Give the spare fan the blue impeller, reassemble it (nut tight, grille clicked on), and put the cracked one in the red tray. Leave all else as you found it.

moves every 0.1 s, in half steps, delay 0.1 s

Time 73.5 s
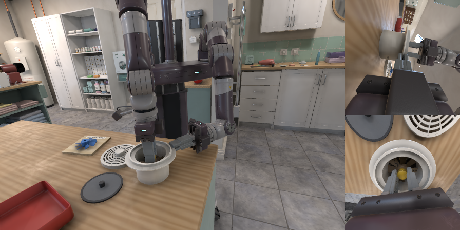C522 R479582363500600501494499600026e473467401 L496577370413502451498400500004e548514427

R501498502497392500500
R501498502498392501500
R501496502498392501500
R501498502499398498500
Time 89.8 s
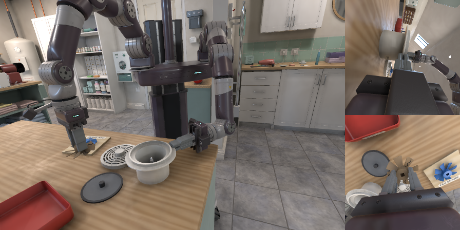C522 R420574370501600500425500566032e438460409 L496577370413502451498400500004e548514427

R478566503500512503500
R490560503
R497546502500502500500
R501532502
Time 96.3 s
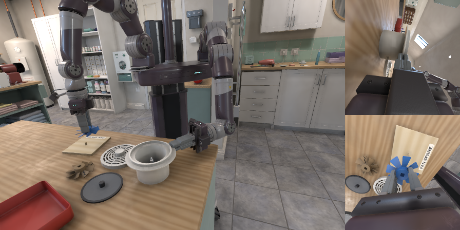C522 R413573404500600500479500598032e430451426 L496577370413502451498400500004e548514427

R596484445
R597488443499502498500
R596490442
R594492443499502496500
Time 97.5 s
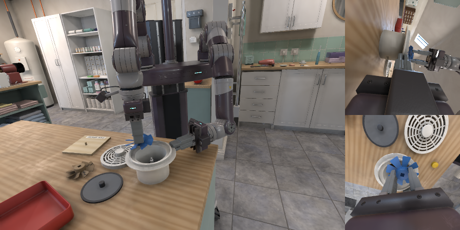C522 R472568367499600501483499599032e469455409 L496577370413502451498400500004e548514427

R528500485
R514498495
R504498499
hold
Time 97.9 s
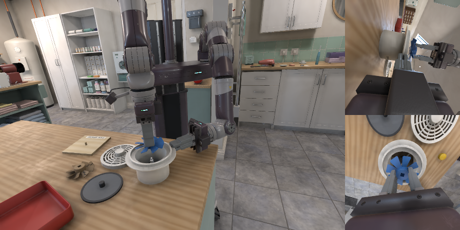C522 R479568363500600500484500599032e472457407 L496577370413502451498400500004e548514427

hold
R500510503
R500522503
R500532500
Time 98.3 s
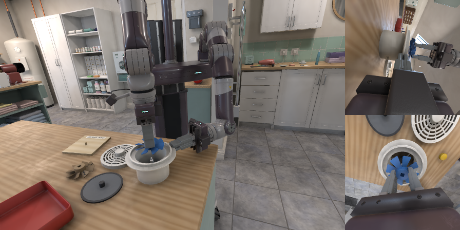C522 R479570363500600500484500599032e472458407 L496577370413502451498400500004e548514427

R501538502
R500540503
R500538503
R501532502
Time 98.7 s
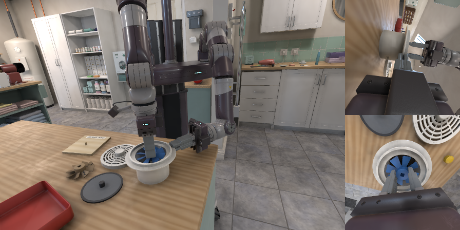C522 R479578363500600501484499599032e473464404 L496577370413502451498400500004e548514427

R502524503
R501518502
R501514502
R501510502
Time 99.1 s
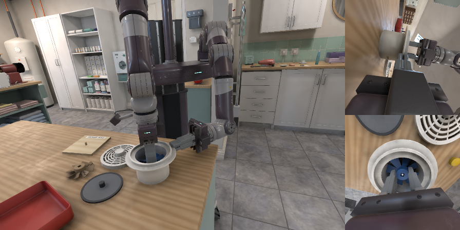C522 R479584363500600500484500599032e473468402 L496577370413502451498400500004e548514427

R500506503
hold
hold
hold
R501500502500500500515
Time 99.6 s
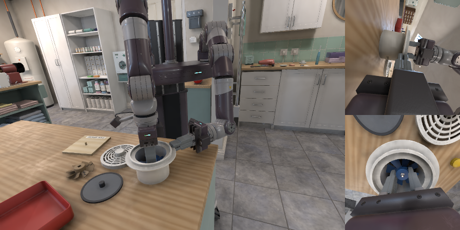C522 R479586363500600500484500599032e473470401 L496577370413502451498400500004e548514427

hold
hold
hold
R501492502
R501482502
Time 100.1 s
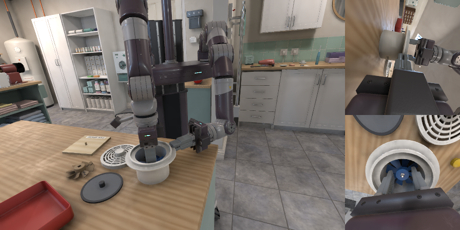C522 R479586363500600500484500599047e473470401 L496577370413502451498400500004e548514427

R501466502
R500448503
R501440504500498500492
R500448507
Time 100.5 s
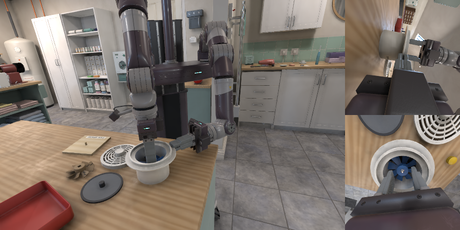C522 R479581363500600500484500599047e473465403 L496577370413502451498400500004e548514427

R500460517500492500500
R498470536500480500500
R497478561500470500500
R494484585500466500500
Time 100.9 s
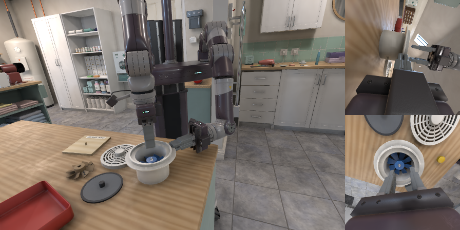C522 R478570366500600500479500598039e472456408 L496577370413502451498400500004e548514427

R493492601501464502500
R493500608501462502500
R493510601503460500500
R494522588503460500500
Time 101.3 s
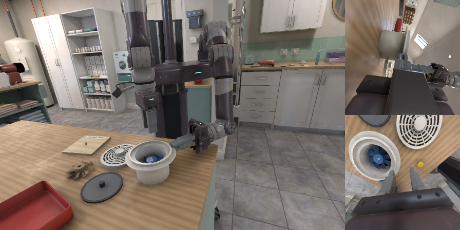C522 R477568388500600499451501587039e472448418 L496577370413502451498400500004e548514427

R495534569500462500500
R497542548500464500500
R498542528500468500500
R500532514500476500500
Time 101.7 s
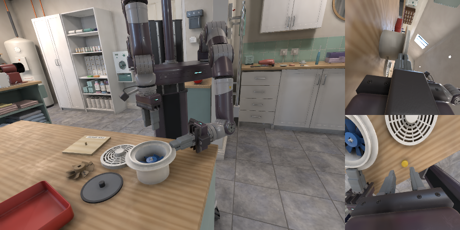C522 R476574402500600500430500571039e473450419 L496577370413502451498400500004e548514427

R500518507500488500500
R500506503500496500500
hold
R501498502
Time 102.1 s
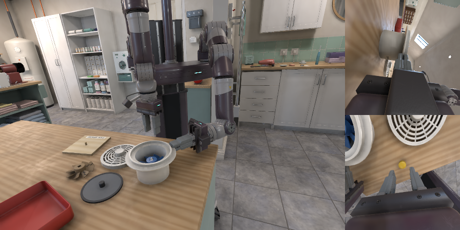C522 R476580404500600500420500560039e473454417 L496577370413502451498400500004e548514427

hold
hold
R501508502
R501518502
R500534500
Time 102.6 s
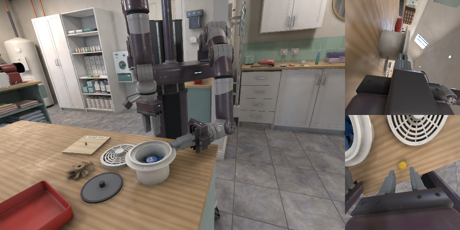C522 R476582404500600500420500560039e473455417 L496577370413502451498400500004e548514427

R498544501
R500544503
R501536502
R501528502
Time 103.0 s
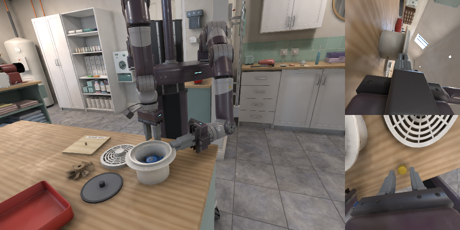C522 R475591404500600500420500560039e474463412 L496577370413502451498400500004e548514427

R501520502
R501512502
R501506502
R501502502
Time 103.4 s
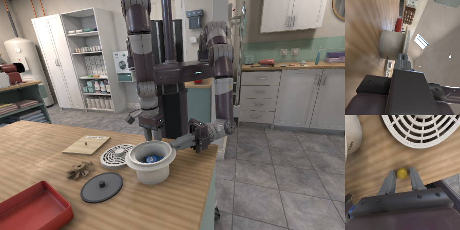C522 R476595404500600500420500560039e475468410 L496577370413502451498400500004e548514427

R501500502
R501500502500500500461
Re494502526
Re494502526
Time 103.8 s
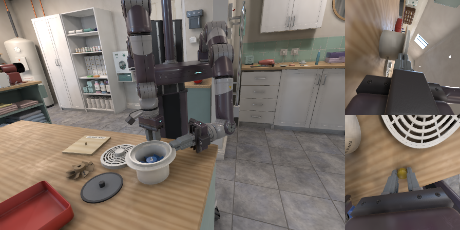C522 R476596404500600500420500560026e475469410 L496577370413502451498400500004e548514427

R500498503
Re496500518
hold
hold
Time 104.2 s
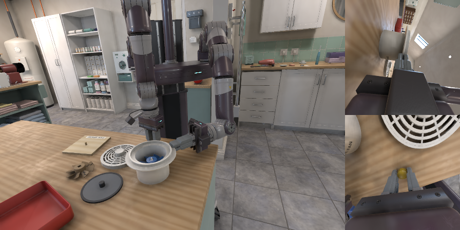C522 R476596404500600500420500560025e474469412 L496577370413502451498400500004e548514427

hold
R501490502
R501478502500498500500
R500460500
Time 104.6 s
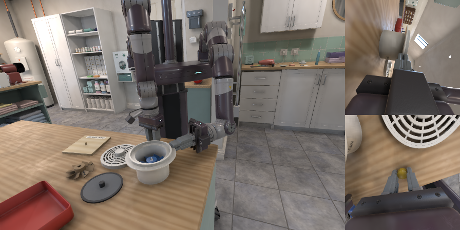C522 R476594404500600500420500560025e474468412 L496577370413502451498400500004e548514427

R500444500500496500500
R499430496500492500500
R501422487500488500500
R502434479503484500500
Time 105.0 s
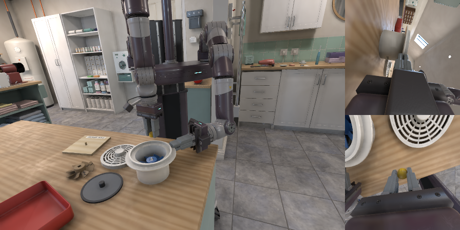C522 R476581403500600499417501556025e473457417 L496577370413502451498400500004e548514427

R504452470503482500500
R504470458500482500500
R505484448500482500500
R506494432500482500500
